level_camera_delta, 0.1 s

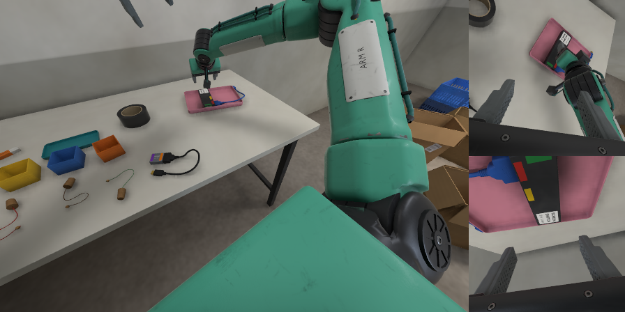R -131 288 739, -19 72 66, -95 3 -31, 78. L -185 39 495, -4 81 58, 73 -38 57, 78. Camera 421, 0 73 68, 100 0 0

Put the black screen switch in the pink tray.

done
